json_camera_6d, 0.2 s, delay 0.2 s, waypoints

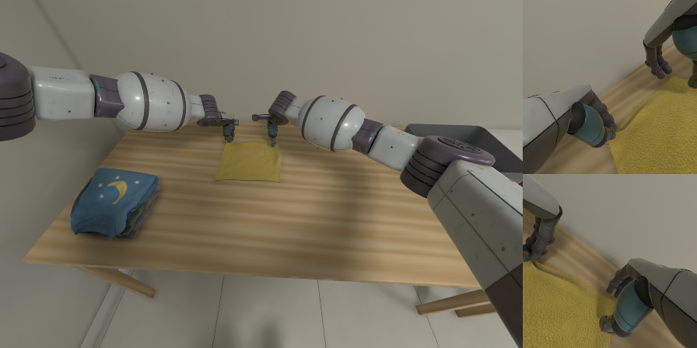R 51 -164 902, 0 65 76, -2 -76 65, 50, tips 21 23 153, 30 93 154, 5 93 154. L -145 -164 897, 0 60 80, -14 79 -60, 0, tips 21 -51 153, 30 -63 154, 6 -63 155. Base. Head 0 49. Camera 1395, 0 -66 -75
{"right": {"position": [0.051, -0.164, 0.902], "rotation": [-1.000, 0.015, -0.017, -0.023, -0.757, 0.653], "gripper": 0.050, "thumb": [0.021, 0.023, 0.153], "index": [0.030, 0.093, 0.154], "middle": [0.005, 0.093, 0.154]}, "left": {"position": [-0.145, -0.164, 0.897], "rotation": [0.990, 0.110, -0.086, -0.139, 0.790, -0.597], "gripper": 0.000, "thumb": [0.021, -0.051, 0.153], "index": [0.030, -0.063, 0.154], "middle": [0.006, -0.063, 0.155]}, "base": [0.000, 0.000, 0.000], "head": [-0.001, 0.851]}

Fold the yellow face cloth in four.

{"right": {"position": [0.051, -0.169, 0.911], "rotation": [-1.000, 0.016, -0.018, -0.024, -0.758, 0.652], "gripper": 0.049, "thumb": [0.021, 0.023, 0.153], "index": [0.030, 0.092, 0.155], "middle": [0.005, 0.093, 0.154]}, "left": {"position": [-0.145, -0.164, 0.897], "rotation": [0.990, 0.109, -0.086, -0.139, 0.790, -0.597], "gripper": 0.000, "thumb": [0.025, -0.078, 0.141], "index": [0.029, -0.045, 0.146], "middle": [0.006, -0.051, 0.149]}, "base": [0.000, 0.000, 0.000], "head": [-0.010, 0.850]}
